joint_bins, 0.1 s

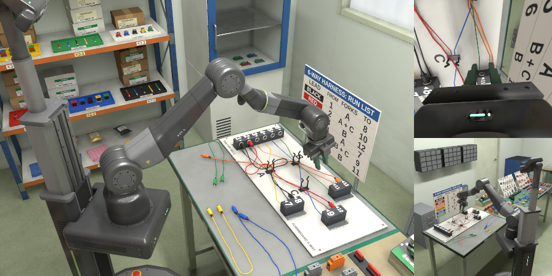R joints -33 63 51 1 50 83, 705 348 114, 22 15 -96, 74 62 27, 26. Torso joints 503. Base. Camera 559 -887 1054, -19 80 -56, 98 21 -4

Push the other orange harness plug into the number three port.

122 125 132 127 139 124 60 128 128 128 128
